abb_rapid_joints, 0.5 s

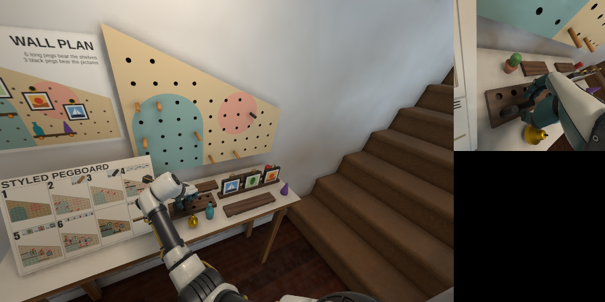R joints 39 -6 78 -38 -91 56, 595 -271 67, 0 0 -100, 50 -87 0, 24, tips 15 27 124, 24 66 125, 6 67 125, -10 40 66, -21 39 59. Torso joints 249. Base. Head -40 26. Camera 124 -61 647, 63 -57 -52, -64 -77 8
MoveAbsJ [39.5,-6.5,78.2,-37.8,-90.8,55.6], vmax, fine, tool0;
g_MoveTo 24.3;
Set_thumb [15.4,27.2,123.7];
Set_index [23.6,66.3,125.1];
Set_middle [6.4,66.8,125.0];
Set_ring [-10.1,40.2,65.9];
Set_little [-21.3,38.6,59.3];
Set_torso [248.5];
Set_base [0.0,0.0,0.0];
Set_head [-39.8,26.2];

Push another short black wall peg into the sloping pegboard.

g_MoveTo 12.4;
Set_thumb [14.5,31.3,123.7];
Set_index [23.6,58.2,125.1];
Set_middle [6.4,58.7,125.0];
Set_ring [-10.1,40.2,66.0];
Set_little [-20.5,38.8,59.0];
Set_base [0.0,-0.1,0.0];
